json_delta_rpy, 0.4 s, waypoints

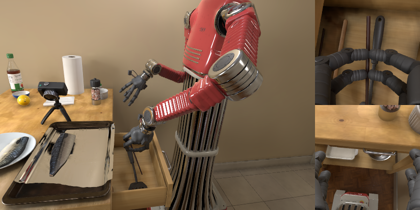R 429 -111 200, 67 7 -74, 12 -99 1, 126, tips 18 -74 147, 18 74 147, -18 74 147, -18 -74 147. L 414 224 88, 31 -40 -86, -95 -17 -26, 0, tips 18 8 130, 18 -5 130, -18 -8 131, -18 9 131. Camera 483 948 610, -21 -90 -39, -98 20 7

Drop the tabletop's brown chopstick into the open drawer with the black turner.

{"right": {"position": {"x": 0.2, "y": -0.2, "z": -0.2}, "thumb": {"thumb_x": 0.0, "thumb_y": 0.4, "thumb_z": 0.1}, "index": {"index_x": 0.0, "index_y": 0.3, "index_z": -0.1}, "middle": {"middle_x": 0.0, "middle_y": 0.2, "middle_z": 0.1}, "ring": {"ring_x": 0.0, "ring_y": 0.5, "ring_z": 0.4}}, "left": {"position": {"x": 30.8, "y": 8.6, "z": -39.4}, "rotation": {"roll": 1.7, "pitch": -1.2, "yaw": -7.4}, "thumb": {"thumb_x": 0.0, "thumb_y": -1.7, "thumb_z": -0.1}, "index": {"index_x": 0.0, "index_y": 2.1, "index_z": -1.1}, "middle": {"middle_x": 0.0, "middle_y": 4.2, "middle_z": -2.1}, "ring": {"ring_x": 0.0, "ring_y": -4.3, "ring_z": -2.1}}}
